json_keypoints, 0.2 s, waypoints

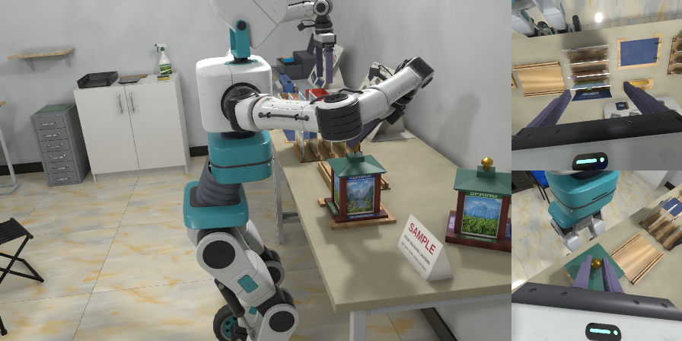R 352 -207 216, -43 47 -77, 73 68 0, 25. L 420 360 292, 0 0 -100, 0 100 0, 128. Base. Camera -44 -1366 634, 9 92 -37, 99 -13 -7
{"right": {"points": [403.9, -263.7, 308.5, 335.5, -222.4, 216.3, 368.2, -192.1, 216.3]}, "left": {"points": [420.1, 359.6, 412.0, 420.2, 433.7, 292.0, 420.2, 285.7, 292.0]}, "base": [0.0, 0.0, 0.000]}

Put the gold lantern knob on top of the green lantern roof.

{"right": {"points": [404.7, -262.7, 303.5, 345.2, -213.1, 211.3, 360.2, -199.3, 211.3]}, "left": {"points": [420.2, 359.8, 411.9, 420.2, 433.8, 291.9, 420.3, 285.8, 291.9]}}
